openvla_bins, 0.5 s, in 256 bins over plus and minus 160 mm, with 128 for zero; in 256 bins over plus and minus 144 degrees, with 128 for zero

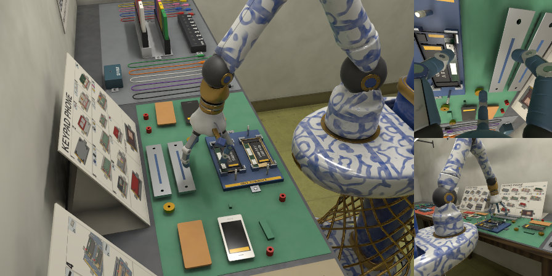R -13 40 1102, -15 76 64, -97 -25 6, 100, tips 0 -58 147, 50 29 146, -50 29 146. Base. Camera 768, -1 -79 -62

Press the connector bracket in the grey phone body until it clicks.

128 138 137 128 128 128 180 128 128 128 128 128 128 128 128 128 128 128 128
